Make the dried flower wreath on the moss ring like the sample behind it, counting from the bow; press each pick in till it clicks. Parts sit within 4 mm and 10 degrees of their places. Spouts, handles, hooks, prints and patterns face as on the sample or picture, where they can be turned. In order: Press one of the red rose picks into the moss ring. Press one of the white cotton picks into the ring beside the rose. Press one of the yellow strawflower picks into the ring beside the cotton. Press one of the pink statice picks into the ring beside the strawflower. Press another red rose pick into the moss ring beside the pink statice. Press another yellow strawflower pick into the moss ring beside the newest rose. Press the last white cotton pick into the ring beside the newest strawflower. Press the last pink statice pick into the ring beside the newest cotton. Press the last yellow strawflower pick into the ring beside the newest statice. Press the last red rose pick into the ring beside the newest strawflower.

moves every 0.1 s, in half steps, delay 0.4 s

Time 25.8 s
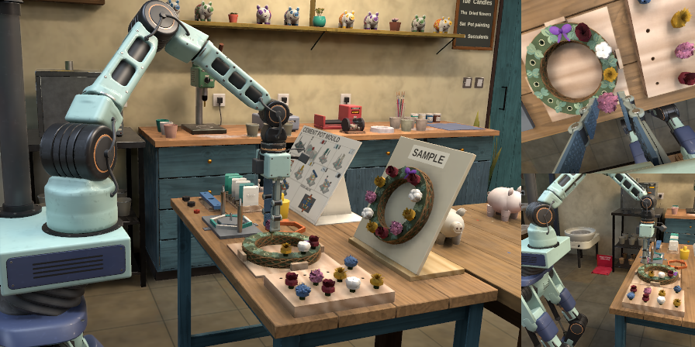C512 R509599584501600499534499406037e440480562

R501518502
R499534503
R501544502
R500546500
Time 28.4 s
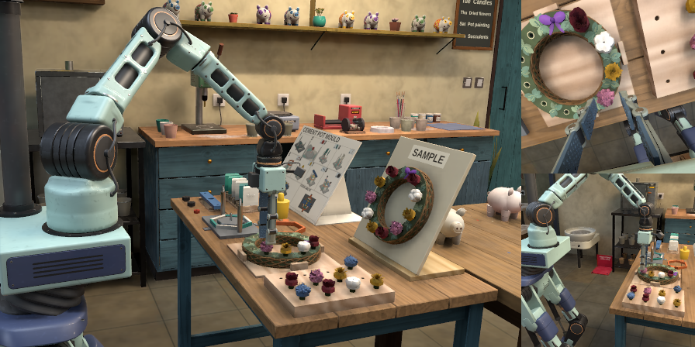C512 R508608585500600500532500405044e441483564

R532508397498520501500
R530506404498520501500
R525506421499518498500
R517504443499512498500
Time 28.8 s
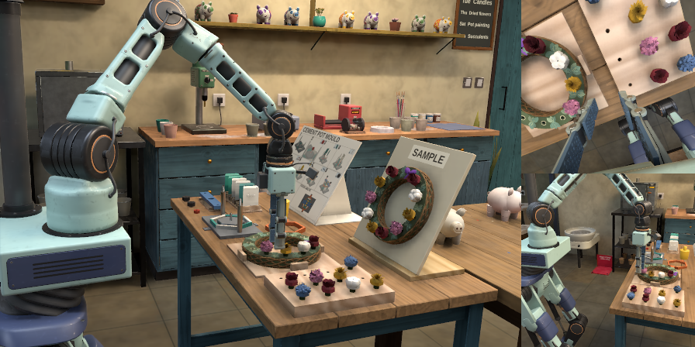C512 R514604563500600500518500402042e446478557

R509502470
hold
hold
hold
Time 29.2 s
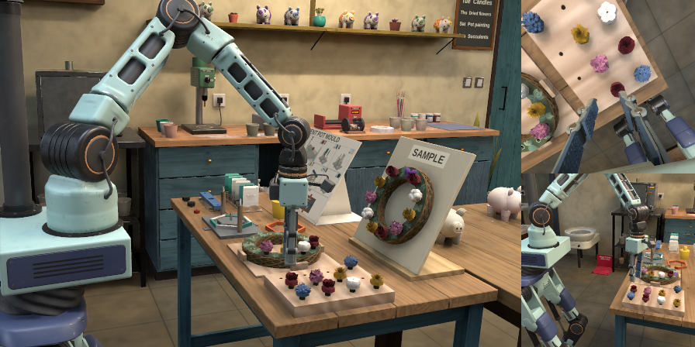C512 R520606544500600500504500400042e455478551

R499518503
R498536504e514522514
R498546501
R498546501
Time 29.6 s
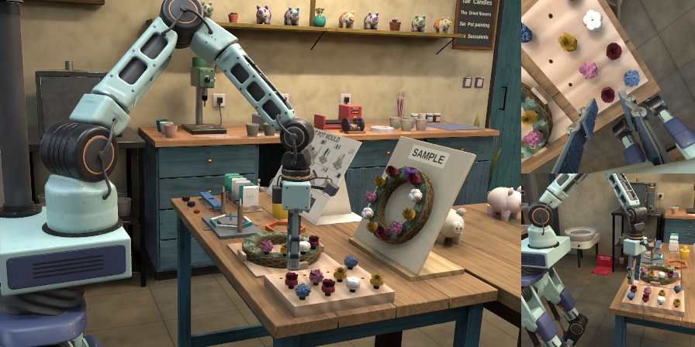C512 R522606538500600500501500400042e457478550

R500532500
R500516500500502500483
R500506500
R500504500
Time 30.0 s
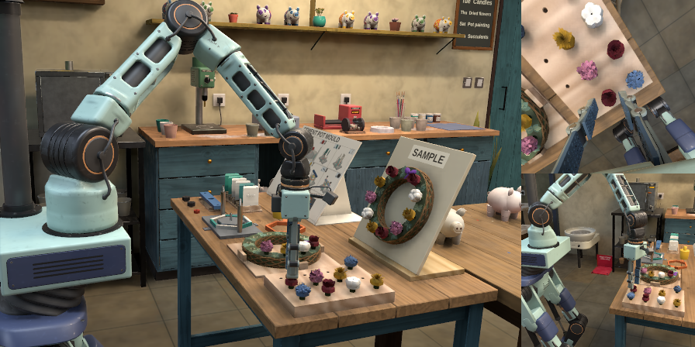C512 R521612539500600500501500400042e459481552

hold
hold
R500498500
R500492500500500500495
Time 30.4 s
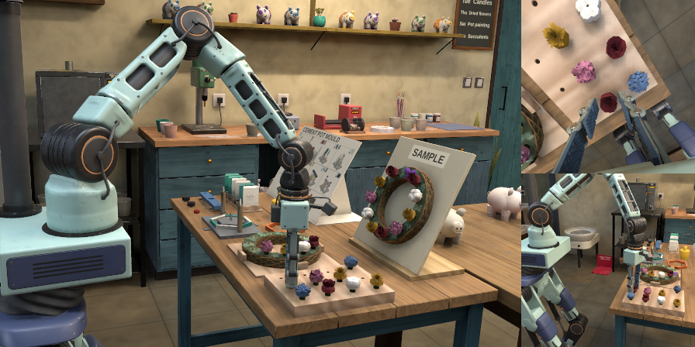C512 R521617539500600500500500400035e462484553

R500466500
R498440504
R491422518
R482422541499502503500e440468504
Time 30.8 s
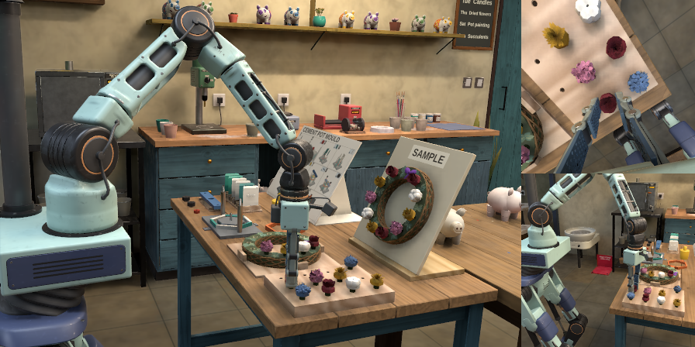C512 R521617539500600500500500400029e462484553

R470446570498506501500e438482519
R461480593500508500500e444498532
R457498605500508500500
R456502604500506500500
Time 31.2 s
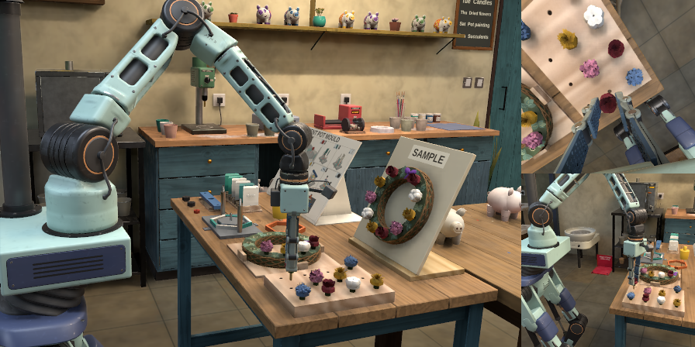C512 R521606540501600500500500400029e455477551

R456502604501506502500
R458502603501508502500
R458502603501508502500e459522532
R457502598502506499500e459524532
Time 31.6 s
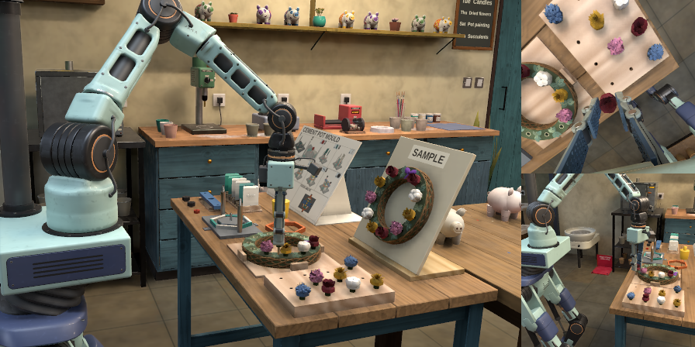C512 R513599559500600500495500400029e442476556

R465502578502504499500e469518523
R475500557503504501500e482514517
R488500532e493508507
Re499502503
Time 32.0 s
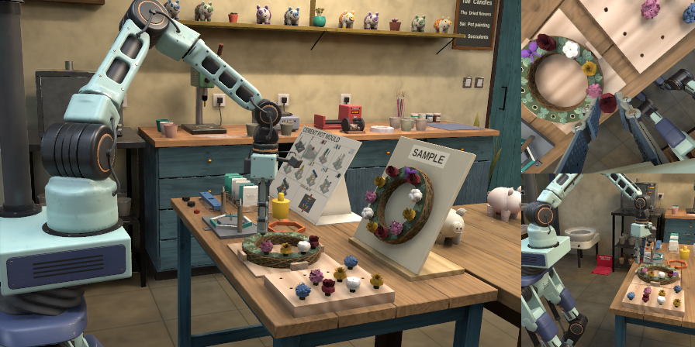C512 R505599579500600499490499401029e433480564

R500500500500500500500
hold
hold
R502516499
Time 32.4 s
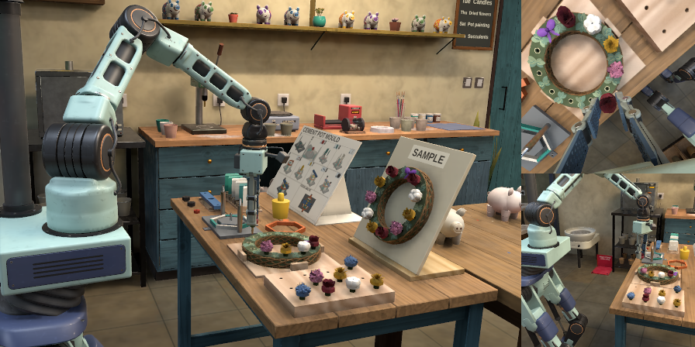C512 R498599595500600500486500401029e428483568

R503534501
R501546502
R501546502
R500538500
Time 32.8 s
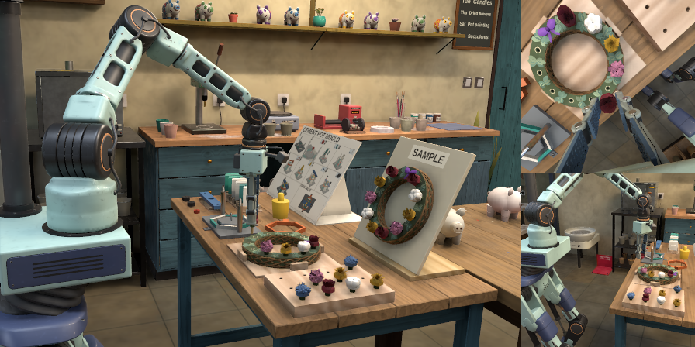C512 R498599595500600500486500401029e428483568

R500530500
R500524500
R500522500
R500522500
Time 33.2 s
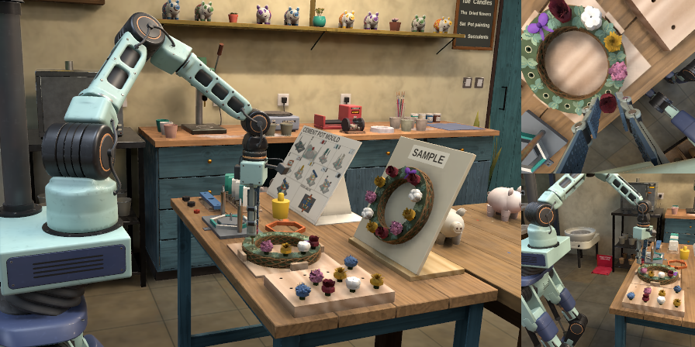C512 R498608595500600500486500401029e431487571

R500518500
R500512500
R498512501
hold
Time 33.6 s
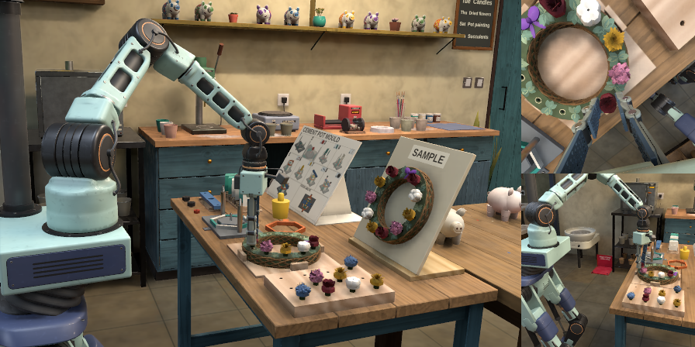C512 R498614595500600500486500401029e432490572

hold
R498506501
R498502501500500500512
R498500501
R500496500
R500484500
